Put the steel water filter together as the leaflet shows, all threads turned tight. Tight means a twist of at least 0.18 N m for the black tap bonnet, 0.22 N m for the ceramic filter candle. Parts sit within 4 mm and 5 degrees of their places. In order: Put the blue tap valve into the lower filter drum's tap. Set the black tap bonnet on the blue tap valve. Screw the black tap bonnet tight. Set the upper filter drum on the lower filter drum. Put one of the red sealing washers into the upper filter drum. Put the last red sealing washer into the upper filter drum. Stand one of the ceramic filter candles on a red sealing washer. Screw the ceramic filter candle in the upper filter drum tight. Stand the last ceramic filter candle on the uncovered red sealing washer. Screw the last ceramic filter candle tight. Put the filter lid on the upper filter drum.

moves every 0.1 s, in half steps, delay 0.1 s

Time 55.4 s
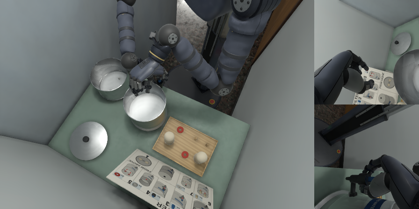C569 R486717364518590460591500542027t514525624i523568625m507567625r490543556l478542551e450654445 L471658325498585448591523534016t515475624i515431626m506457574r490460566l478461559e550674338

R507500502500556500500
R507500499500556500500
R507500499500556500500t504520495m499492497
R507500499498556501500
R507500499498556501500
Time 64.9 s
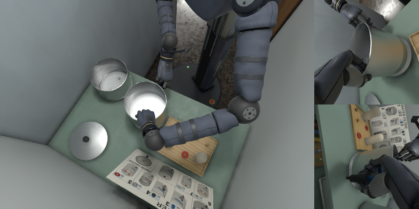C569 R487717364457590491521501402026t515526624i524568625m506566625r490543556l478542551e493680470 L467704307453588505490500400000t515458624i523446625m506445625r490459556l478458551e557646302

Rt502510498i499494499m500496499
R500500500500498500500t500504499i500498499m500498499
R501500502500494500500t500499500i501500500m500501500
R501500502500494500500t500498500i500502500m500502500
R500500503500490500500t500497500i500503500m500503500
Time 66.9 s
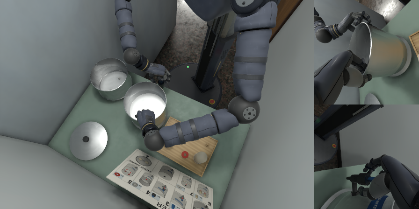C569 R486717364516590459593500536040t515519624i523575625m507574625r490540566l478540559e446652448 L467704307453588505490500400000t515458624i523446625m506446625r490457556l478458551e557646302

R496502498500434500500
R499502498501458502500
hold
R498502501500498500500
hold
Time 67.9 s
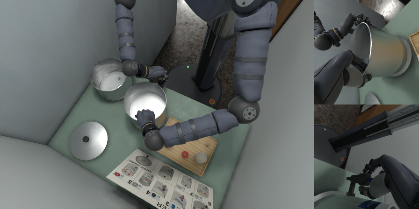C569 R487717364530590468573500568032t515523624i523571625m507570625r490540566l478540559e451648433 L467704307453588505490500400000t515458624i523446625m506446625r490457556l478458551e557646302

R503500500500502500500t500504500i500495500m500495500
R501500502500504500500t500501500i500499500m500499500
R500500500498504501500t501508498i500497499m500497498r500500499l501500499
R500502500498504501500t501516496i499494498m499494497r500500497l500500497
R501500502500506500500t502521494i499490497m499491496l501500497
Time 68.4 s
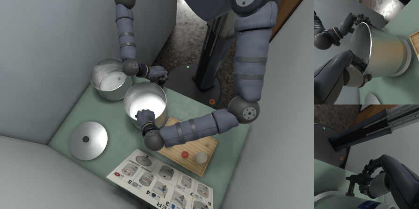C569 R487717363529590467575501567028t515525624i524569625m507568625r490540565l479540559e450649434 L467704307453588505490500400000t515458624i523446625m506446625r490457556l478458551e557646302

R502498503500522500500r500500497
R502498503500538500500m500491497r500500497l501501498e483508543
R504498505500550500500i498490498l500500498
R504498505500554500500r500500497l500500498
R505498504499556498500l500500498
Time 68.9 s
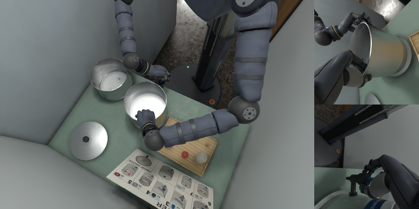C569 R487717364517590460591500541027t514526624i524568625m506566625r490540561l479540555e448651442 L467704307453588505490500401000t515458624i523446625m506446625r490457556l478458551e557646302

R506498501497556500500r500501497l500501498
R506496501498556501500
R506496501500556500500r500501498l500501498e497506548
R504498499499556498500
R504498499498558501500
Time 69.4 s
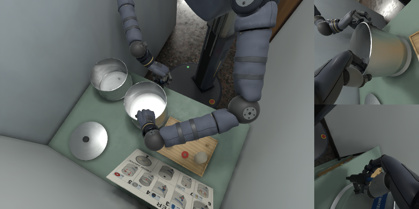C569 R488717363495590457600501490027t515526624i523568625m506566625r490541557l478541552e447655457 L467703307453588505490500401000t515458624i523446625m506445625r490457556l478458551e557646302

R503498500498558501500r499501499
R500498500499556498500
R500500500500556500500
R500500500498558501500
R503500500498558501500
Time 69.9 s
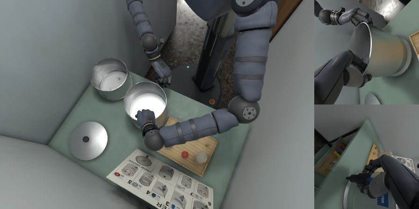C569 R487717364474590465581500441027t515526624i523568625m506567625r490542556l478541551e453662467 L467704307453588505490500400000t515458624i523446625m506445625r490457556l478458551e557646302

R503500500500556500500
R504500499501556502500
R505500496501558502500
R505500496500558503500
R505500496500552503500
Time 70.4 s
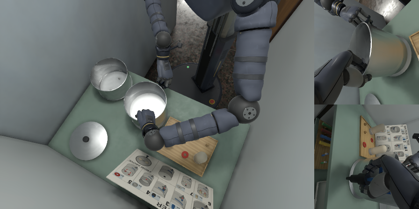C569 R488717364460590482540500408026t515526624i523568625m506567625r490542556l478541551e477675471 L467704307453588505490500400000t515458624i523446625m506445625r490457556l478458551e557646302

R503500498501532502500
R502500499501512502500
hold
R500500500500500500500
Rt502515496i499492498m500494498r500501500
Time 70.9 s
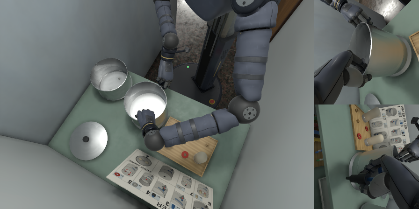C569 R488717364457590491521500402026t515526624i523568625m506567625r490542556l478541551e490679470 L467703307453588505490500400000t515458624i523446625m506445626r490457556l478458551e557646302

R500500500500498500500t501505499i500497499m500498499
R500500500500496500500t500499500i500501500m500501500r500499500
R501500502500494500500t500498500i500502500m500502500r500499500
R500500503500490500500t500497500i500503500m500503500
R498500507501470502500t500496500i500504500m500504500
R496500508501448502500t500496500i500504500m500505500r500499504l500500503
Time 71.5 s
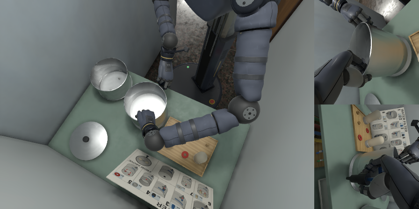C569 R488717363457590488526500403032t515523624i524571625m506569625r490542556l478541551e487679470 L467704307453588505490500400000t515458624i523446625m506446625r490457556l478458551e557646302

R493498508500434500500l500499503 Li499508497m499511494
R492498506500430497500i500501500r500499507l501498506
R492500503500430497500
R494500502502432499500r500500504l500500503e400432469
R496498501502434499500r500500502l500500502
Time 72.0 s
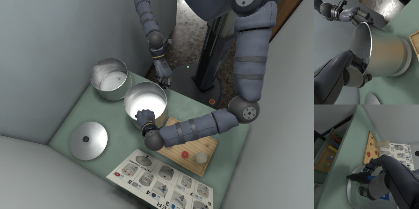C569 R487717364470590467574501433040t515519624i524575625m506574625r490540563l479539557e460667469 L467704307453588505490500400000t515459624i524446625m505446625r490457556l478458551e557646302

R500496500502434499500r500500502
R500496500502432499500e455450449
R500498500502430499500
R500500500500430497500
R496500501500428497500
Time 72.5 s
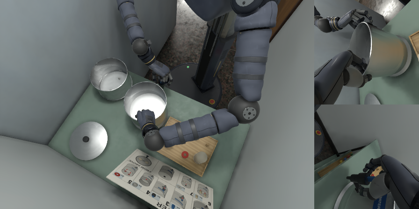C569 R488717364494590457599501489040t515519624i524575625m506574625r490540566l478539559e445653457 L467704307453588505490500400000t515459624i524446625m505446625r490457556l478458551e557645302

R493498501500426500500
R494498499500426500500
R496502498500426500500
R495504496500430500500
R496502498500456500500
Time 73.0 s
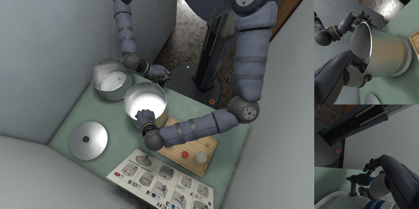C569 R487717364523590463584500554040t515519624i524575625m506574625r490540566l478539559e447648439 L467704307453588505490500400000t515459624i524446625m505446625r490457556l478458551e557645302

R500500500
hold
hold
hold
hold
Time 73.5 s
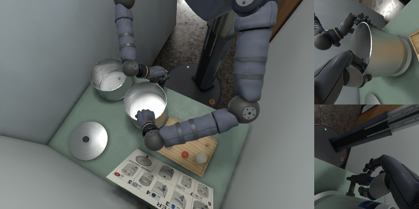C569 R487717364530590468572500569040t515519624i524575625m506574625r490540566l478539559e450647432 L467704307453588505490500400000t515459624i524446625m505446625r490457556l478458551e557645302

R502500499t500505500i500495500m500495500
hold
R503502500i500495500m500495500
R503502500503502500500t500504500i500495500m500495500
R500500500503504500500i500494500m500495500
R500500500500504500500t501500500i500499500m500499500
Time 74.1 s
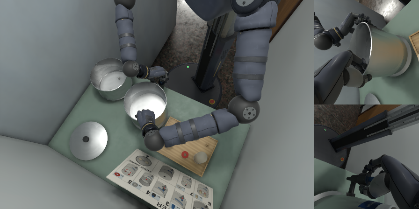C569 R488717363530590469573500568029t515524624i524569626m506568625r490540566l478539559e451647432 L467704307453588505490500400000t515459624i524446625m505446625r490457556l478458551e557645302

Rt501508498i499496498m500497498r500500499
R501500502500506500500t502516496i499493498m500494497r500500497l501500497e494498505
R502498503500522500500t502521494i499491497m500492496e484502525
R502498503498538501500r500500497
R504498505497550500500i498490498m499491498r500500497l501500498
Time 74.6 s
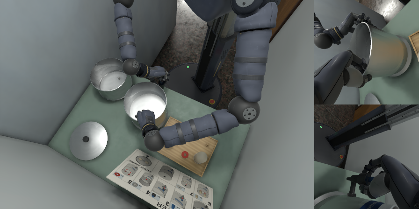C569 R488718363525590466581500559027t514525624i524567625m507567624r490540563l479539557e449647434 L467704307453588505490500400000t515459624i524447625m505446625r490457556l478458551e557646302

R505496504499556498500i498490498m499491498l500500498
R505496504500556500500r500500497l500500498
R506498501500556500500l500500498e489506554
R506498501498556501500r500501497l500501498
R506496501498556501500
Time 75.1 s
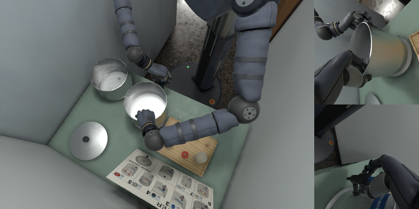C569 R488717363505590458599500512027t515526624i524568625m506567625r490540559l479540553e445651450 L467704307453588505490500400000t515459624i524447625m505446625r490457556l478458551e557646302

R504496499499558498500 Lt503480492i498509496m501510495
R503498498499558498500r500501498l500501499
R502498499498556501500
R499498498498556501500
R499500498500558500500r499501499l500501499
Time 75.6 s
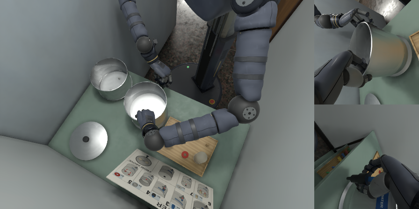C569 R488717363482590460592501460027t516526624i524568626m506567625r490541557l478541552e446655461 L467703307453588505490500400000t515459624i524447625m507446625r490457556l478458551e557646302

R500500500500558500500
R502500499500558503500
R503500498500558503500
R503500498500558503500
R505500496500556503500
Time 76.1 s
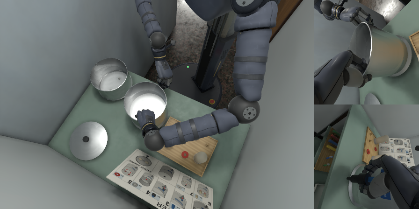C569 R488718363465590475559500419026t516526624i524568625m506567625r489542556l478542551e464669469 L467703307453588505490500400000t515459624i524447625m507446625r490457556l478458551e557646302

R505500496500556503500
R505500496498554501500t500519495r500501500
R503500498498534501500
hold
R500500500501500502500
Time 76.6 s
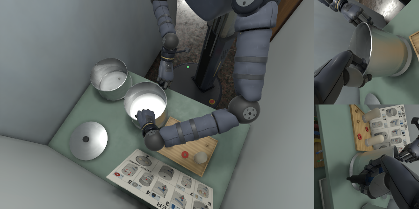C569 R488718363457590491521500402027t514525624i524567625m506567625r490543556l478542551e486678469 L467703307453588505490500400000t515459624i524447625m507446625r490457556l478458551e557646302

hold
Rt501515496i499493498m500494497
R500500500500498500500t500505499i500497499m500498499
R500500500500496500500t500499500i500501500m500501500 Lt503480491
R500500500500494500500t500498500i500502500m500502500
R500500500500490500500t500497500i500503500m500503500
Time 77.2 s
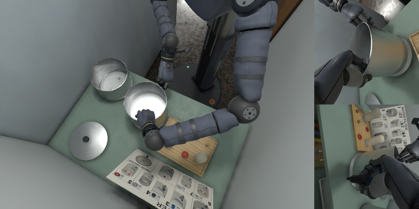C569 R488718363457590490523500403029t514524624i524568625m506567625r490543556l478542551e486678469 L467703307453588505490500400000t516459624i524447625m507446625r490457556l478458551e557646302

R498498504500468500500t500497500i500504500m500504500
R495498509500442500500t500496500i500505500m500506500r500498504l501498503
R490500510500428500500t500498500r500499503l500499503
R491500505502424499500r500498507l500499504
R493500501502428499500t501500500
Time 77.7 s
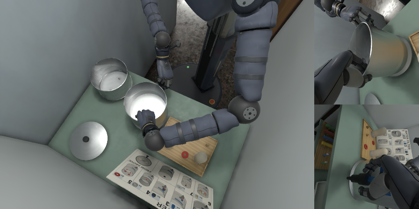C569 R488718364463590475557501418040t514519624i524574625m506574625r490541559l478541553e468671470 L467703307453588504490500400000t516459624i524447625m507446625r490457556l478458551e557646302

R494498499500432497500r500500504l501498504e404424461
R498498501500432497500r500500502
R501496502502430499500r500500502l501499503e440434445
R501496502502430499500
R501498502502430499500r500500501
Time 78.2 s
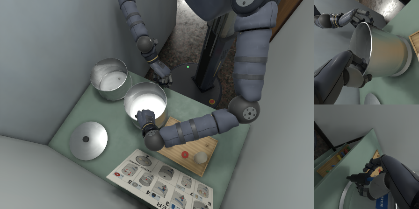C569 R488717363485590459595501469040t515519624i524574625m506575625r490540565l479539558e444652459 L467703307453588504490500400000t516459624i524447625m507446625r490457556l478458551e557646302

R497502502502426499500l500500501
R494504502500428497500
R496502501500454497500
hold
R498500501500498500500
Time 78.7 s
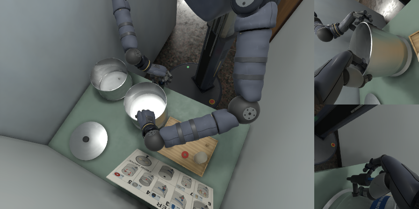C569 R488718363512590458596500527040t515519624i524574625m506575625r490540566l479539560e444648446 L467703307453588505490500400000t516459624i524447625m507446625r490457556l478458551e557646302

hold
hold
R501498502498500501500t500504500i500496500m500496500 Lt504479492i497508497
Rt500505500i500495500m500495500
Ri500495500
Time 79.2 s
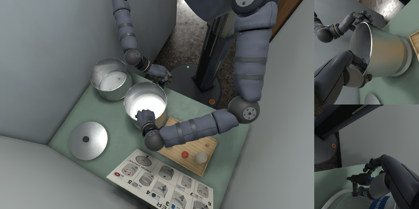C569 R488718363512590458596500528039t515520624i524574625m506574625r490540566l479539560e444648446 L467703307453588505490500400000t516459624i524447625m507446625r490457556l478458551e557646302

R500500500500502500500t500504500i500495500m500495500
R500500500500504500500t500504500i500495500m501495500
R500500500500504500500t500499500i499500500m501495500
R500500500500504500500t500503499i499497499m500499499
R501500502500506500500t501512497i499494498m499496498r500500498l500501498
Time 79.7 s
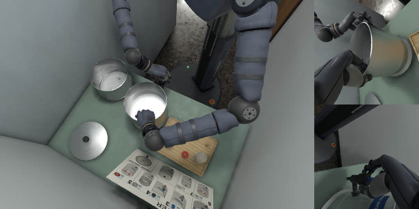C569 R488717363511590458596500527029t515523625i524568626m507567626r490540566l479539560e444648446 L467703307453588504490500400000t516459625i523447625m507446625r490457556l478458551e557646302

R503498500498520501500t502519495i499491498m499493497r500500497l501500497
R506496501500538500500r500500497l501501497
R506496501500548500500i499491498r500500497l501501497
R506498501498552501500t501518495i498490497m500492497r500500497
R504498499498554501500t501519495i498489497r500500497l500500498
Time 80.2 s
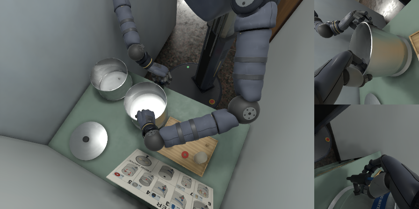C569 R488718363500590457600501502027t515525624i524568625m506567625r490540562l479540556e443650452 L467703307453588505490500400000t516459625i523447625m507446625r490457556l478458551e557646302

R503498498499556498500r500500497l500500498
R500498497499556498500l500500498
R499498498498556501500r500501497l500501498
R499500498498556501500
R499500498498556501500
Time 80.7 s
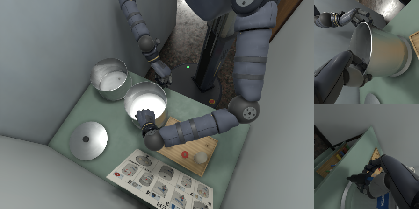C569 R488718363479590462588500453027t515525624i524568625m506567625r490541558l479541553e446656462 L467703307453588505490500401000t516459625i523447625m507446625r490457556l478458551e557646302

R502500499498556501500r500501499l500501499
R503500498498554501500
R503500498500554500500
R504500495501556502500r500501499
R504500495500556503500
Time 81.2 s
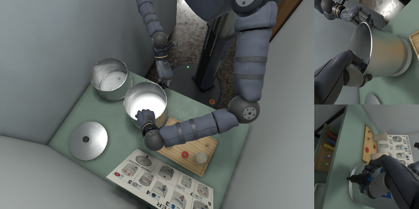C569 R488718364464590476554500416027t515525624i524567625m506567625r490542557l478542551e467671470 L467703307453588505490500400000t516459624i523446625m507446625r490457556l478458551e557646302

R504500495500552503500 Lt503479491i499507497m498510495
R502500496500532503500
hold
hold
R500500500500500500500
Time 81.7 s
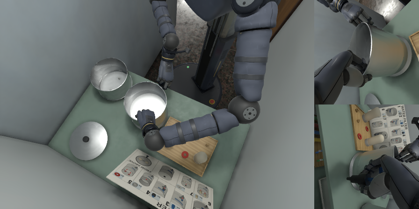C569 R488718363457590491521500402027t514525624i524567625m506566625r490543556l478542551e484678468 L467703307453588505490500400000t516459624i524446625m506446625r490457556l478458551e557646302

hold
Rt502515496i499493498m500494498
R502500499500496500500t501505499i500498499m500498499
R502500499500494500500t500499500i500501500m500501500
R500500500500494500500t500498500i500502500m500502500
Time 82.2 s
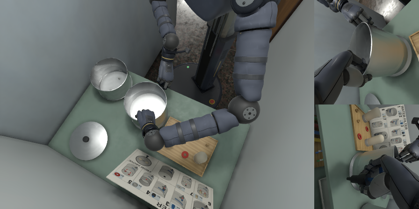C569 R488718363457590490522500402027t515524624i524567625m506567625r490543556l478542551e484678468 L467703307453588505490500400000t516459624i524446625m506446625r490457556l478458551e557646302

R501500502500492500500t500497500i500503500m500504500
R498498504500472500500t500497500i500504500m500504500
R496498508500452500500t500496500i500505500m500505500r500500503l501498502
R493500508500438500500t500498500r500499504l500499503
R494500505500434500500r500498507l500498505
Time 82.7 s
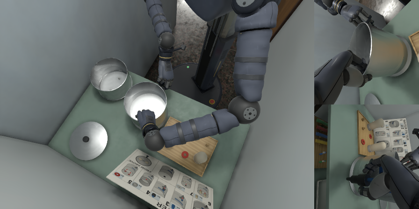C569 R488717363459590482542500409037t515520624i524572625m506572625r490542557l478541552e475675470 L467703307453588505490500400000t516459624i524446625m506446625r490457556l478458551e557646302

R492500503502436499500m500501500r500499504
R494500502502438499500r500500503l500500502
R496500501502442499500r500500502l501500502
R497498502502444499500
R498498501500444497500r500500502l500500502
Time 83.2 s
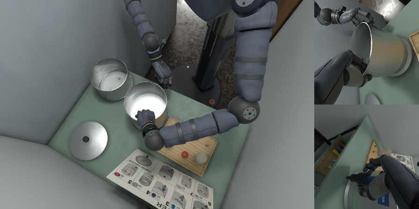C569 R488718363475590463585501447040t514519624i524574625m506574625r490541563l478540557e449658464 L467703307453588505490500400000t516459624i524446625m506446625r490457556l478458551e557646302

R498498501502444499500r500500502l500500502
R498500501502442499500
R497504502500446500500r500499501
R500502503499466498500
hold
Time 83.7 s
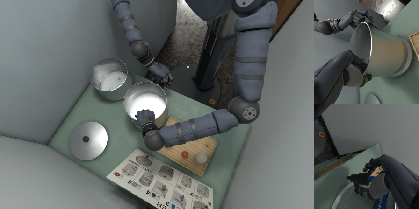C569 R488718363497590456600501495040t514519624i524574625m506574625r490541566l479540559e440646452 L467703307453588505490500400000t516459624i524446625m506446625r490457556l478458551e557646302

hold
hold
R498500501t501505500i500496500m500496500
hold
Ri500496500m500496500
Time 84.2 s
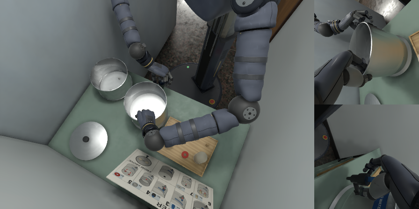C569 R488718363500590456600500501038t515520624i524573625m506573625r490540566l479540560e441646451 L467703307453588505490500400000t516459624i524446625m506446625r490457556l478458551e557646302

R500500503500502500500t500504500i500496500m500496500
R501500502500504500500i500496500m500496500
Rt500499500i500501500m500496500
R500500500500504500500t500504499i499499500m500499500
R500500500500506500500t501513497i499495499m500497499r500500497l500500498
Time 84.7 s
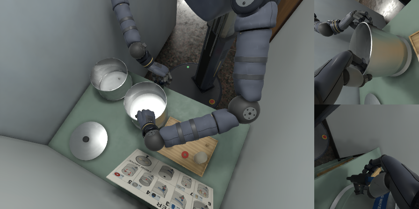C569 R488718363499590456600500499030t515523625i524569625m506568625r490540566l479540560e441646452 L467703307453588505490500400000t516459624i524446625m506446625r490457556l478458551e557646302

R503498500500520500500t502518495i499492498m500494497
R506496501500534500500t502513497i499494499m500495498r500500497l501500497
R504496499500544500500t502514497i499493498m500494498r500500497
R502498499500550500500t502516496i499491498m500493498r500500497l501501498
R500498500500552500500t502517496i499490498m500492498r500500497l500500498
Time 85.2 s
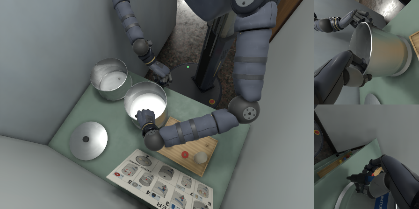C569 R488718363489590458597501476027t515526624i524569625m506567625r490540562l479540556e440646455 L467703307453588505490500401000t516458624i524446625m506446626r490457556l478458551e557646302

R499500498500552500500t501518495m499492497r500500497l500500498
R499500498498552501500l500500498
R500500500498552501500i498489497r500501497l500501498
R502500499498554501500t502518495m500492497l500501498
R505500496498554501500l500501498 Lt502480491
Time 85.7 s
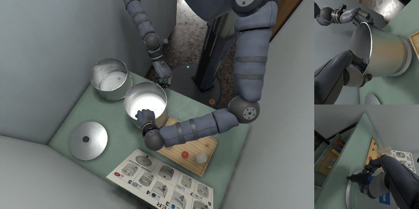C569 R488718364471590467575500434026t515526624i524569625m506567625r491540558l479540553e451660465 L467703307453588505490500401000t516458624i524446625m506446626r490457556l478458551e557646302

R505500496498552501500r499501499
R505500496501552502500
R505500496501554502500
R504500495500550503500t502519495r500502499
R504500495498530501500
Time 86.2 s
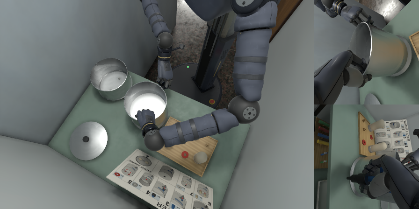C569 R488718364459590485534500406026t515526624i524568625m506567625r490541556l478541551e474675469 L467703307453588505490500401000t516458624i524446625m506445626r490457556l478458551e557646302

R503500498
R502500499501502502500
hold
hold
R500500500500496500500t502514496i499492498m500494498
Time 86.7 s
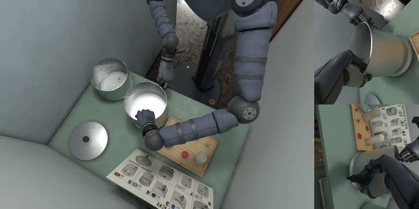C569 R488718363457590491521500402026t515526624i524568625m506567625r490543556l478541551e481677467 L467703307453588505490500400000t516458624i524446625m506446626r490457556l478458551e557646302

R500500500500494500500t501505499i500497499m500498499
R501500502500494500500t500499500i500501500m500501500
R500500503500490500500t500498500i500502500m500502500
R498500504500472500500t500497500i500503500m500503500
R496498508500452500500t500496500i500504500m500504500
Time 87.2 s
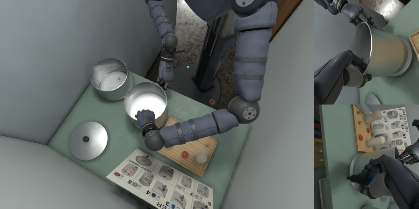C569 R488718363458590489526501403030t515524624i524570625m506568625r490543556l478541551e478676468 L467703307453588505490500400000t515458624i524446625m506446626r490457556l478458551e557646302

R493498508500438500500t500496500m500506500r500498504l500500503
R494500505499432498500m500504500r500499504l500499503
R494500502499436498500r500498507l501498506
R494500502502442499500
R494500502502446499500r500500503l500500503
